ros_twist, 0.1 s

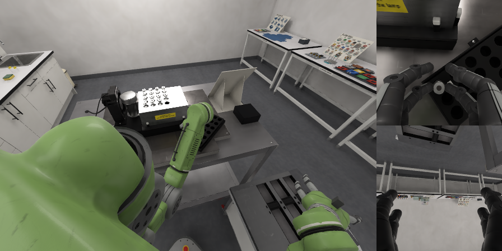R 500 -169 1177, 79 -22 -57, 28 96 0, 126, tips 18 -74 147, 18 74 147, -18 74 147, -18 -74 147. L 478 391 1115, 26 43 -87, 85 -52 0, 17, tips 18 17 146, 18 -17 147, -18 -17 146, -18 17 146. Base. Head 42 46. Camera 92 54 1681, 52 46 -72, 67 -74 0

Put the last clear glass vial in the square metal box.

right_twist: {linear: {x: 0.000, y: 0.000, z: 0.000}, angular: {x: 0.00, y: 0.00, z: 0.00}}
right_gripper: {position: 0.126}
right_thumb: {thumb_x: 0.000, thumb_y: 0.000, thumb_z: 0.000}
right_index: {index_x: 0.000, index_y: 0.000, index_z: 0.000}
right_middle: {middle_x: 0.000, middle_y: 0.000, middle_z: 0.000}
right_ring: {ring_x: 0.000, ring_y: 0.000, ring_z: 0.000}
left_twist: {linear: {x: 0.000, y: 0.000, z: 0.000}, angular: {x: 0.00, y: 0.00, z: 0.00}}
left_gripper: {position: 0.010}
left_thumb: {thumb_x: 0.000, thumb_y: 0.000, thumb_z: 0.000}
left_index: {index_x: 0.000, index_y: 0.008, index_z: -0.011}
left_middle: {middle_x: 0.000, middle_y: 0.000, middle_z: 0.000}
left_ring: {ring_x: 0.000, ring_y: 0.000, ring_z: 0.000}
cmd_vel: {linear: {x: 0.000, y: 0.000}, angular: {z: 0.00}}
head: {pan: 0.00, tilt: 0.00}
